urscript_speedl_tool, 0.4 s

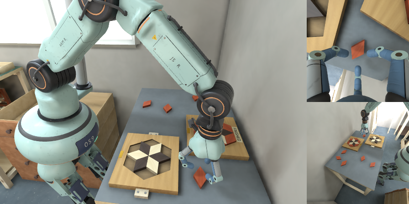R 139 465 353, 0 100 0, 98 0 -20, 48, tips 0 -32 132, 27 16 133, -28 16 132. Base. Camera 509, -1 53 85, 100 2 0

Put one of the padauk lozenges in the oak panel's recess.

speedl(in_tool([-0.002, 0.004, 0.063, 0.00, 0.00, 0.00]), a=5)
rq_move(169)
set_thumb([0.000, 0.000, 0.000])
set_index([0.000, 0.000, 0.000])
set_middle([0.000, 0.000, 0.000])
set_base([0.000, 0.000, 0.000])
